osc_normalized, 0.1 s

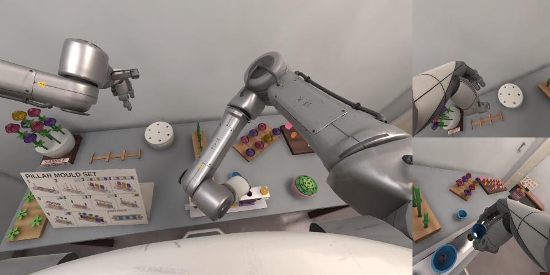R 304 -120 154, 2 1 -100, 50 -87 0, 39, tips 14 22 134, 26 77 136, 7 77 135, -12 47 60. L 584 211 382, 0 0 -100, -98 -17 0, 40, tips 14 -23 134, 25 -79 136, 6 -79 135, -11 -43 71. Base. Head -6 55. Camera 128 -6 785, 56 -6 -82, -11 -99 0

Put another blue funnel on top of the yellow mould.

[-0.001, 0.001, -0.026, 0.005, -0.007, 0.000, 0.53, 0.000, 0.000, 0.000, 0.000, 0.000, 0.000, 0.000, 0.000, 0.000, 0.000, 0.000, 0.000, 0.000, 0.000, 0.000, 0.000, 0.000, 0.000, 0.23, 0.000, 0.000, 0.000, 0.000, 0.000, 0.000, 0.000, 0.000, 0.000, 0.000, 0.000, 0.000, 0.000, 0.000, 0.000, 0.000, 0.000]
